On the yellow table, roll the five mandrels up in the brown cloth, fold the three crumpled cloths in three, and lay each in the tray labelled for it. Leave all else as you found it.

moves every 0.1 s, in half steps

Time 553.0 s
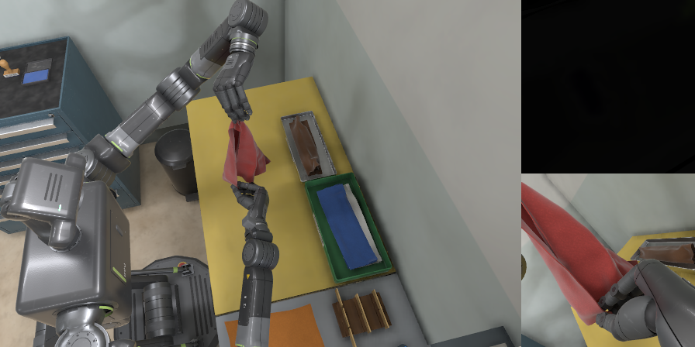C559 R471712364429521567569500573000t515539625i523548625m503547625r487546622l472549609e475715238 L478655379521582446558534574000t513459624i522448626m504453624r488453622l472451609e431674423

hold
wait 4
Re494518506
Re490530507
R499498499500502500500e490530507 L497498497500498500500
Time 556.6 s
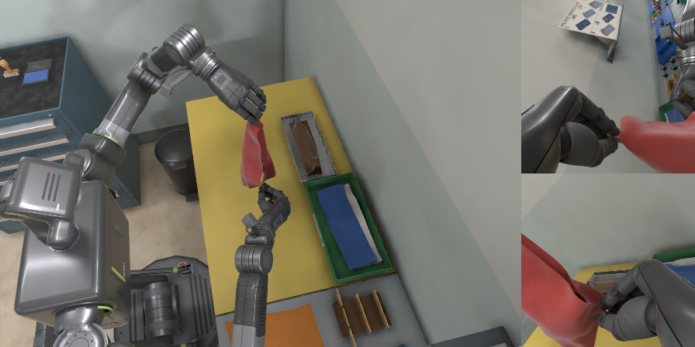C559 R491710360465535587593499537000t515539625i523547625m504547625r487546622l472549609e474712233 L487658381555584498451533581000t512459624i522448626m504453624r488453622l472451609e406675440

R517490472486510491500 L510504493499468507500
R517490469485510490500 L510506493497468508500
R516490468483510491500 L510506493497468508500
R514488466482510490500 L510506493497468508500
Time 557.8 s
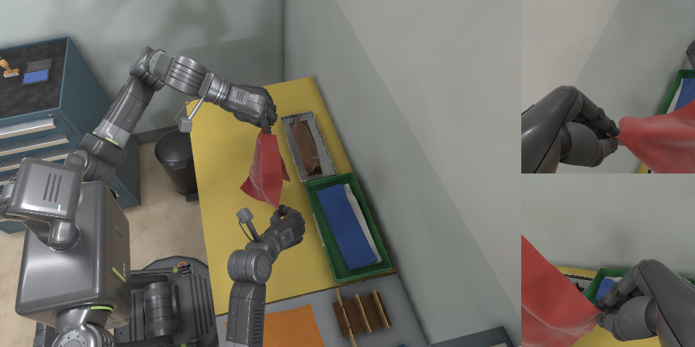C559 R502705341487568572597493525000t515539625i523548625m504547625r487546622l472549609e473693224 L493664378536592516411528536000t512459624i522448626m504453624r488453622l472451609e413664434

R517468455473504490500 L513512490490470507500
R517466455472504488500 L511514489490472507500
R516464456472504488500 L511516489490474507500
R514462458472504488500 L511516489489476506500
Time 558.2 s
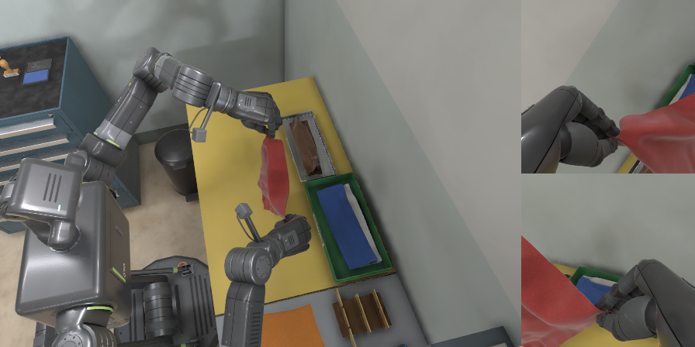C559 R507698331495582557597490524000t514539625i523548625m504547625r487546622l472549609e472685222 L496668376527595516404525514000t512459624i522448626m504453624r488453622l472451609e417662430

R513462462472504488500 L513516490489476506500
R512462466470504490500 L511514489489478506500
R510464470470506490500 L510514490491480506500
R509464475473506490500 L507512490493484504500
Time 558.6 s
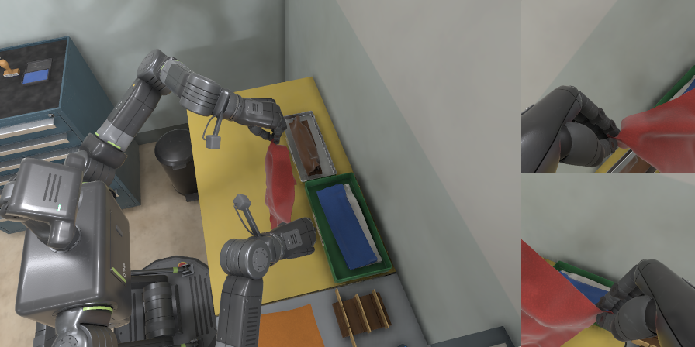C559 R509693324501591542597488523000t514539625i523548625m504547625r487546622l472549609e472677223 L498671374522597513402522500000t512458624i522448626m504452624r488453622l472451609e421662427

R509464477475506488500 L506512492491486503500
R506464480476504490500 L506510492491486503500
R504466482477504491500 L504510493491488503500
R504468484479504493500 L504510493493490501500
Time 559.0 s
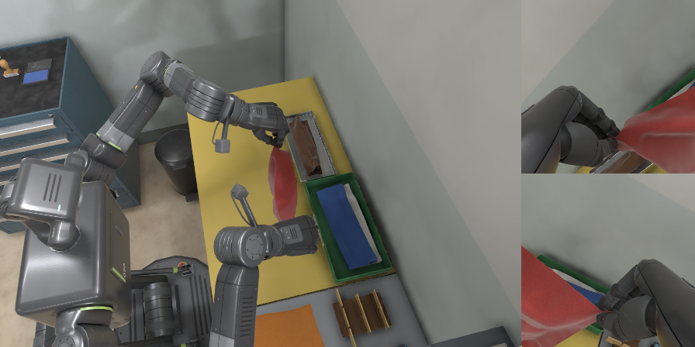C559 R511687320508596527596485522000t514539624i523548625m504547625r487546622l472549609e471670226 L500673373519598509402520490000t512458624i522448626m504452624r488453622l472451609e423662425

R506470486479504493500 L504510493494490500500
R504470487480504494500 L504508493494490500500
R503472489483504494500 L503506494494492500500
R500474492485504493500 L503506494496494501500
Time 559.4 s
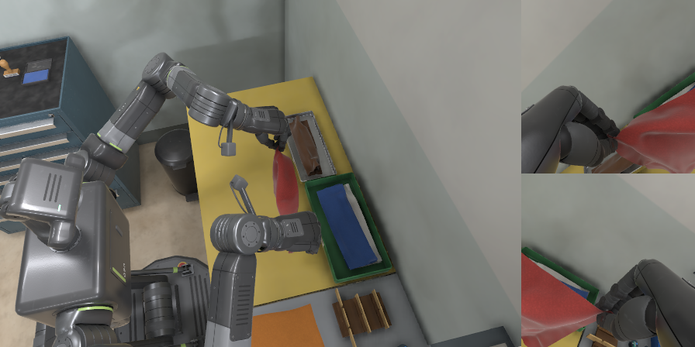C559 R513681316513598513596484522000t514540624i523548625m504547625r487546622l472549609e471664230 L501675371518598506403519483000t512459624i522448626m504452625r488453622l472451609e425662424

R500476492485504493500 L500506494496496501500
R500478494487502496500 L500504494496496501500
R500480494489502497500 L500504497497496500500
R499486496492502497500 L500502497497496500500
